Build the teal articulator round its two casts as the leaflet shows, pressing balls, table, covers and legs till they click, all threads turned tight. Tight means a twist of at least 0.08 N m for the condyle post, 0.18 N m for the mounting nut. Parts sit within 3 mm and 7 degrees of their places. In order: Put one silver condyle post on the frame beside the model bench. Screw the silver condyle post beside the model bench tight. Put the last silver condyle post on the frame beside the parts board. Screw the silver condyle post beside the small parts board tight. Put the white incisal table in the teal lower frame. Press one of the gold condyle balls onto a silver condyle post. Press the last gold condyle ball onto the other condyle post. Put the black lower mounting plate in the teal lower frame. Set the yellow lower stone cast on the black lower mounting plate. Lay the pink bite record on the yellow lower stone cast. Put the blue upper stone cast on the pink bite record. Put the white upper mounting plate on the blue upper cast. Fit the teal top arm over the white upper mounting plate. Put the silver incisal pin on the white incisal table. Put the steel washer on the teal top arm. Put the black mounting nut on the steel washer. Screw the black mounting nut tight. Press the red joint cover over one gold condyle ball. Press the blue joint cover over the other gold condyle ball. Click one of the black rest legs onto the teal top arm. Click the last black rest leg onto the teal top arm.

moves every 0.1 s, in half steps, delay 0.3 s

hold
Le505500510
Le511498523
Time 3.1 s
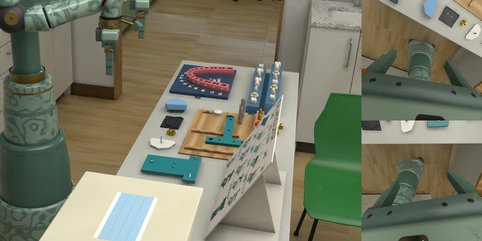C526 R452674692499600500503500400110e384631675 L472671774500600500503500400110e407626803

Le514496531
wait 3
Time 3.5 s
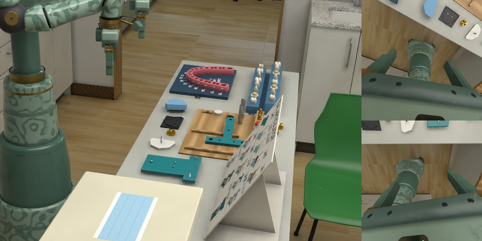C526 R452674692499600501503501400110e384631675 L472671774500600500503500400110e408626806

hold
B501498498
B505495493
B509491487
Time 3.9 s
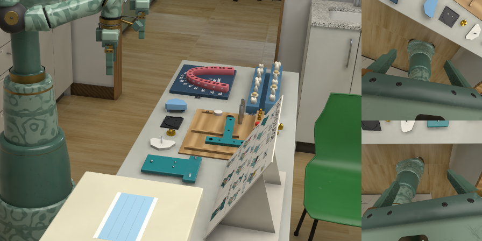C526 R452674692499600500503500400110e384631675 L472671774500600500503500400110e409625808

B514486481
B517481475
B521477469
B523474466
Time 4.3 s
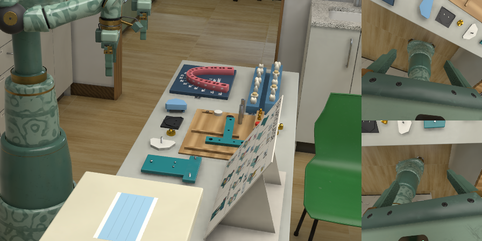C526 R453673688499600500500500400110e384631673 L475671769500600499500499400110e412625805

B526471462
B527470460
B528469458
B529468457
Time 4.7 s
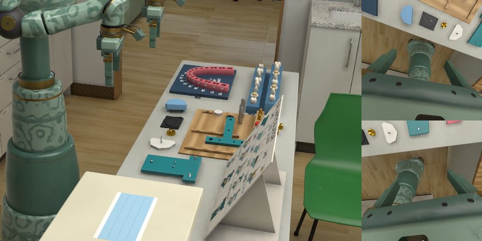C526 R456674669499600500491500400110e386631662 L486671748500600500490499400110e426625792

L498498499 B528468457
B528468458
B527470460
B524473464
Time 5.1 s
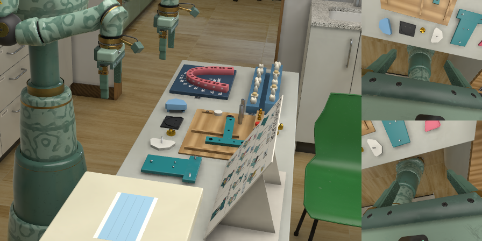C526 R457674643499600501476500403110e386631644 L498671716500600500476500403110e446625765

B522476468
B519479472
B515484478
B511488484
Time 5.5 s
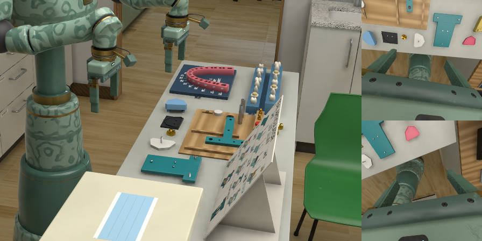C526 R455674623499600501467501406110e385631634 L503671692499600500466500406110e455625749

B507492490
hold
hold
hold
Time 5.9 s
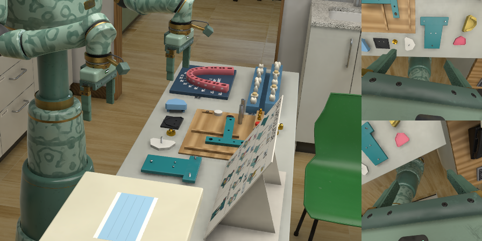C526 R453674612499600501461501408110e384631625 L505671677500600500461500408110e462625736

R499502502 L499502502
R501514498e498512495 L501512498e500512500
R499528497e497526490 L501526498e500528500
R500538500e497536490 L500538500e500540500
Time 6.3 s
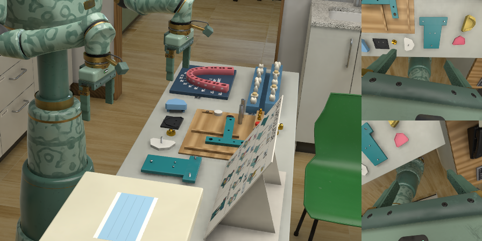C526 R453674612500600501461500408110e383631625 L505671677500600500460499408110e462625735

R501548503e498538489 L499548502e501542503
R499550502e496538488 L499552502e501542503
R498544499e497538490 L500546500e500542500
R500540500e498538493 L500540500e500540500
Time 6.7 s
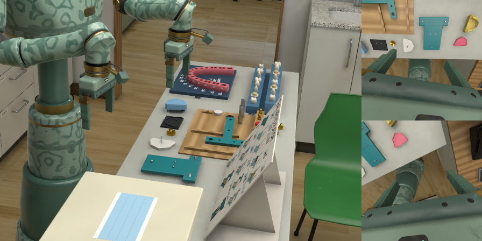C526 R453681612499600501461501408110e383636623 L505677677500600500460500408110e462631735

R500540500e499538491 L498538499e500540500
R500538500e498538489 L498538499e500540500
R500536500e498538489 L500538500e500542500
R500540500e498538489 L500540500e500542500
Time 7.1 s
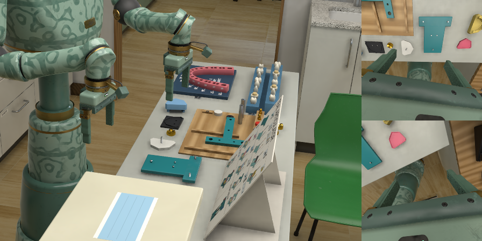C526 R453691612499600501461500408110e382644621 L505688677500600500460500408110e462640735

R499542502e499536487 L500542500e500542500
R500540500e497534484 L499540502e500540500
R500536500e497532480 L499536502e500540500
R499528502e498530476 L500530500e499540497
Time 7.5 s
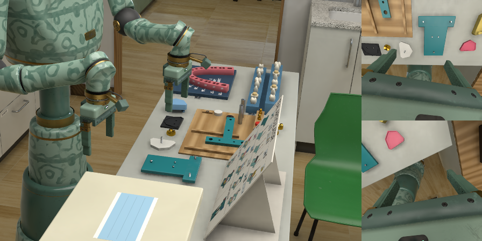C526 R453700612499600501461500408110e382652619 L505697677500600500460500408110e462649735

R498516499e498518471 L500516500e498530495
Re498504476
R500500500
hold
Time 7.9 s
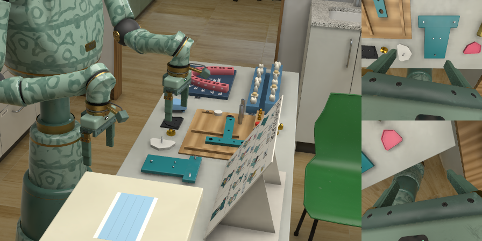C526 R453707612499600501461500408110e381659614 L505704677500600500460500408110e462658735

hold
hold
hold
R500498500e501508498 Le499508497
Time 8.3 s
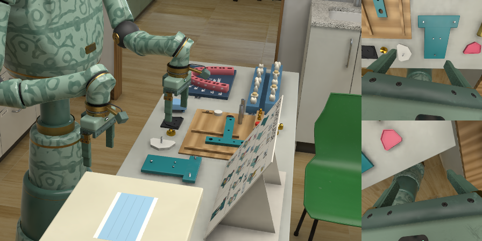C526 R453707612499600501461500408110e381660611 L505704677500600500460500408110e462660735

Re502518494 L500498500e496520492
Re504524491 Le494528487
Re504526491 Le492530486
R499500502e504524491 L500500500e492528486
R497502501e504520491 L497502501e492522486
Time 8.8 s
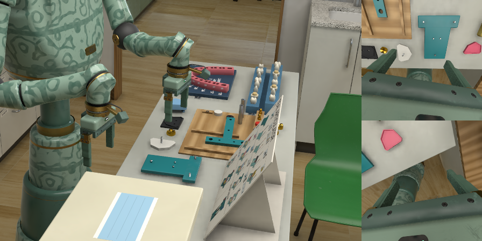C526 R453707612500600501461500408110e382663610 L505704677500600500460499408110e461663733

Re503512493 Le495514492
hold
hold
R502472501e507486477 L504476506500504500460e501496492
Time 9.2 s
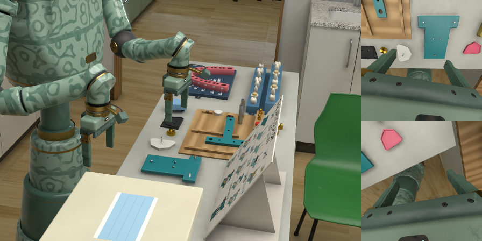C526 R452707612499600501461500408110e382667608 L505704677500600500460499408110e460668731

R504446500e514466441 L510452512500508500460e504494489
R506440496e517452425 L517448517500508500460e521494501
R507446492e520450430 L522456525501508498462e577486557
R509448493e522454442 L524464533500508500500e600478582
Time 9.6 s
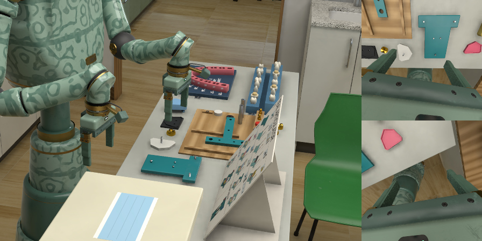C526 R453703612500600501461500408110e384664602 L505700678500600499459499409083e460668729

R511446493e522452446 L522466538501506503500e586470573
R512442490e527444446 L524462539501508503500e576462565
R526420476e542432445 L542454558500512500500e585444585
R542400462e556416442 L562446585499516502500e589428606
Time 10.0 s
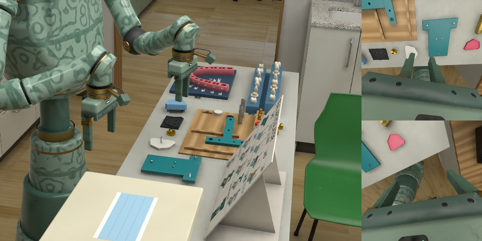C526 R454693610500600500461500408110e387656592 L510692683501600500454500411032e472665739

R545412466e550420452 L573446602499518502500e575420609
R535442475 L576452605499520502500e554422601
R518470485 L576456605499520502500e538424593
L574458605500518500500e518440577
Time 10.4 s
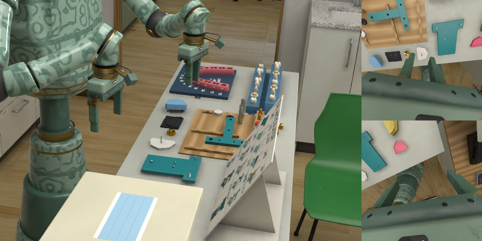C526 R460676605500600500461500408110e396641579 L519682696501600500446500416032e490654757

R499500497 L576462605500518500500e508448565
L578466606500520500500e504458551
L579470609503520499500e501470537
L579472609503518499500e500480522
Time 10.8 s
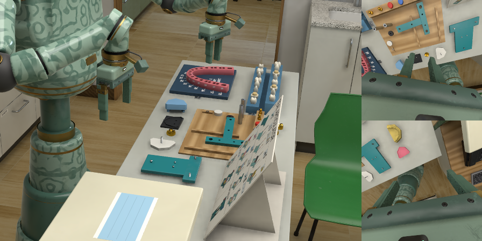C526 R465668601499600501461500408110e401634576 L535673719500600500434500425032e498638778

L578474606501518498500e505484508
L572478599501518498500e510484497
L557482581503516499500e512484492
L540488558503510499500e511488489
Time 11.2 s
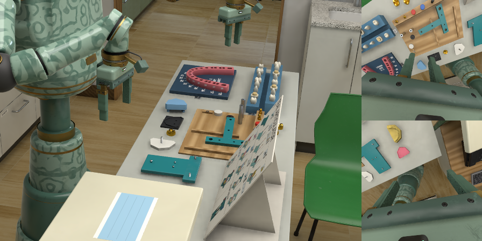C526 R465668601499600501461500408110e401634576 L553666742499600500424499435032e499631786

L521494529
L505498508503502499500
hold
hold
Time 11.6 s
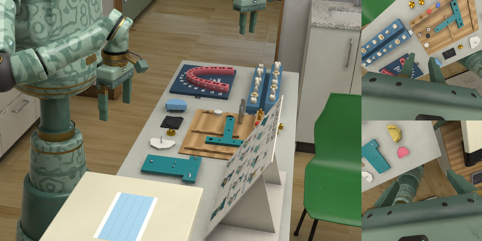C526 R465668601499600501461500408110e401634576 L567662761499600499417499444032e501627785

L500502500500500500500
L500500500
R499502502e500494496 L500502500
R499510502e497484486 L501508498e501502509
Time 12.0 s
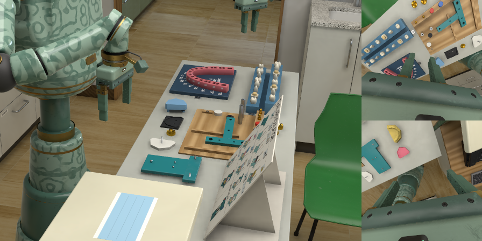C526 R465668601499600501461500408110e401634576 L567662761500600500417500445032e501627785

R500520500e497482480 L499520497e501506515
R499530497e496492482 L500532500e500516517
R499538497e497506484 L499542502e501526515
R500548500e498516489 L499548502e500534513
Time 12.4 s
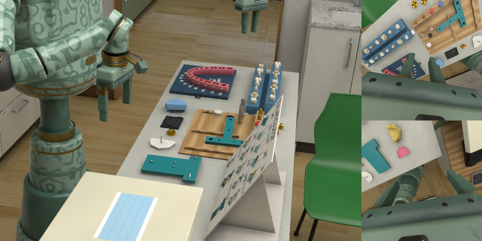C526 R465669601499600501461500408110e401633575 L567663761500600500417500445032e502627785

R500550500e499522491 L498550499e501536509
R500544500e499524491 L500544500e501534509
R500542500e500528494 L500542500e502534507
R499540502e500528494 L500540500e502534507
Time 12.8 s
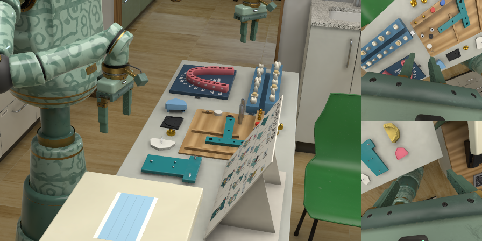C526 R465678601499600500461500408110e400633571 L567672761500600500417500445032e502633788

R499538502e500528494 L500538500e502534507
R498538499e500530494 L500536500e502534507
R498538499e500530494 L498538499e502534507
R497538501e502532494 L498538499e502534507
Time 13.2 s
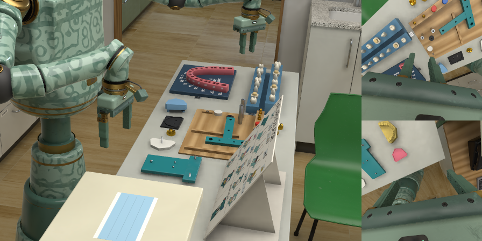C526 R465689601499600501461500408110e401641569 L567683761500600500417500445032e502642790

R500540500e502532494 L499540502e502536507
R500538500e502532494 L499538502e504534508
R500538500e502532494 L500538500e504534508
R500542500e502534494 L500542500e504536506
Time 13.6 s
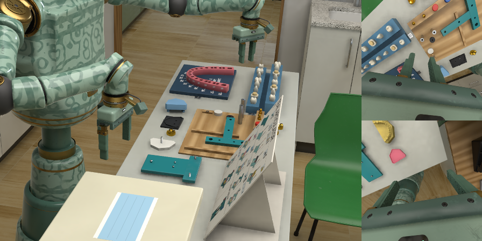C526 R465697601499600501461500408110e401646568 L567690761500600500417500445032e502648791

R500540500e502534494 L498540499e502536507
R500536500e502532494 L498536499e504534508
R497536501e502530494 L500536500e504532508
R497540501e502532494 L499540502e504534508
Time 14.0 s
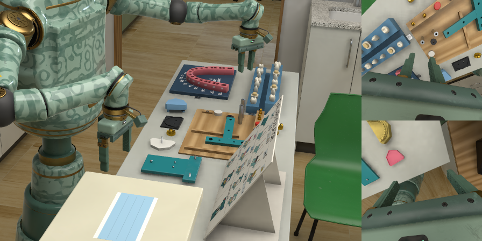C526 R465706601499600501461500408110e401653567 L567699761500600500417500445032e503656793

R500538500e502532494 L499538502e504532508
R500532500e503528493 L498530499e504528508
R500520500e503522493 L498520499e505522510
R498508499e502510494
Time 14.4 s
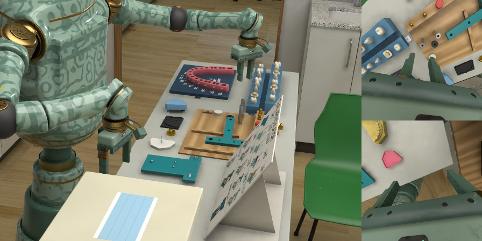C526 R465714601499600500461500408110e402660566 L567708761500600500417500445032e504663795

R497502501e499500497
hold
hold
hold
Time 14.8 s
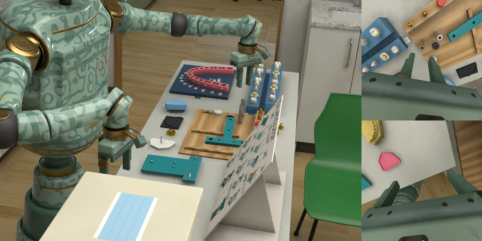C526 R465719601499600500461500408110e403665565 L567713761500600500417500445032e504667796

L500504500
L501518498
L501534496
L502550494
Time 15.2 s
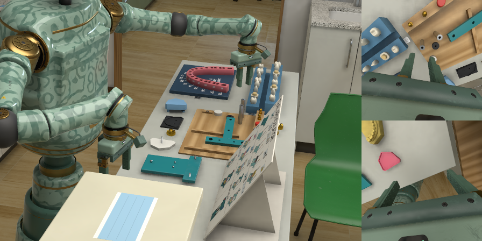C526 R465719601499600501461500408110e403665565 L567713761500600500417500445032e504667796

L502560494498502499500
L503562497
L501562498
L500550500
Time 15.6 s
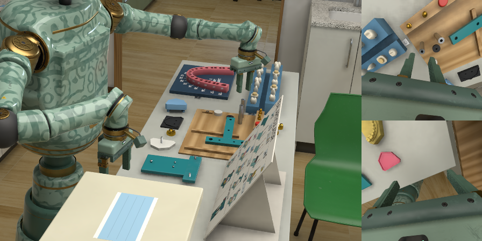C526 R465719601499600501461500408110e403665565 L567720760500600500417500445032e504671795

L499536502
L498518499
L498504499
hold
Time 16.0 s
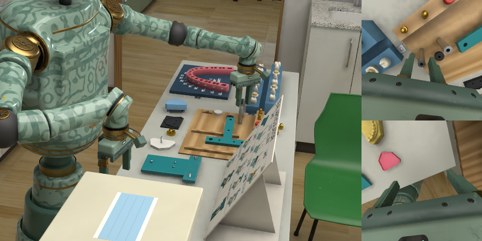C526 R465719601499600501461500408110e403665565 L568733760500600500416500445032e503676793

hold
L500500500500500500468
hold
hold
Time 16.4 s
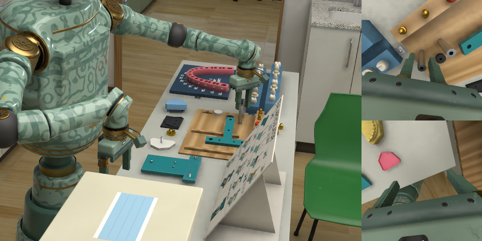C526 R465719601499600501461500408110e403665565 L568735760500600499416500445032e503677793

hold
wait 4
L499498497
hold
hold
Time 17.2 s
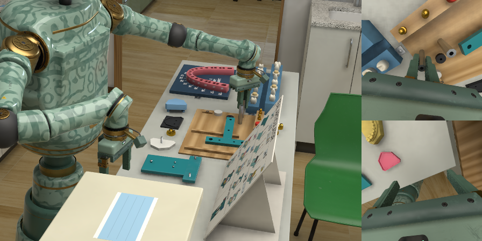C526 R465719601499600501461500408110e403665565 L568735760500600500416500445015e503677793

L500486500500500500500
L498468495
L479446475
L458432448
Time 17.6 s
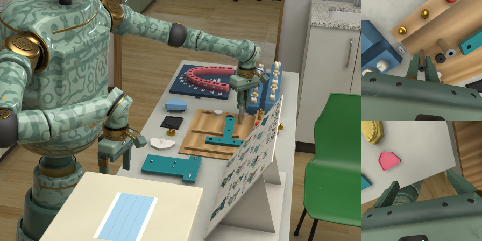C526 R465719601499600501461500408110e403665565 L568734759500600500416500445015e503677793

L438442426
L424466405499498502500
L419484397
L418494393
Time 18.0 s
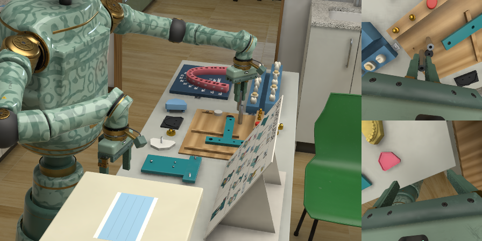C526 R465719601499600501461500408110e403665565 L562723752501600500416501445015e503673795

L424498388
L429498386
L433498381
L439500379499498502500
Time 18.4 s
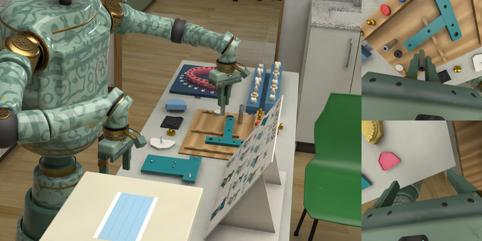C526 R465719601499600501461500408110e403665565 L545720729500600500417500444015e506672792

L447500380e526516401
L453498375
L460500374
L465498372
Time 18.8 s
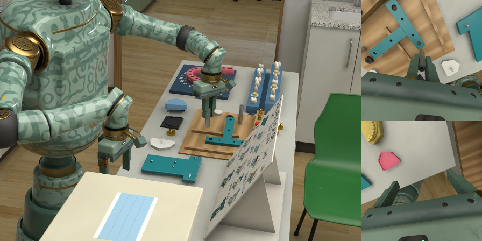C526 R465719601499600500461500408110e403665565 L531720703500600500417500444015e513674776

L470498369498498499500e495502376
L473500368e482502376
L477510372e470504375
L481518380
